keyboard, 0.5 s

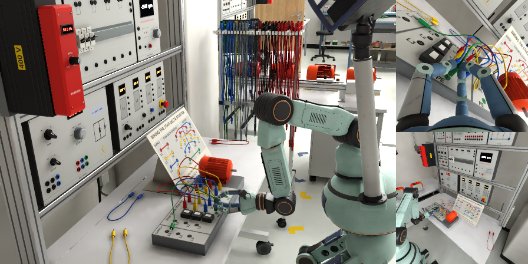R 50 791 1316, -95 14 28, 25 -17 95, 4, tips 0 -20 145, 4 0 146, -5 2 147. Base. Camera 881, -1 36 93, 100 3 0

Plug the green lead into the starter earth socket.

> d5 f4 k1 l4 z20
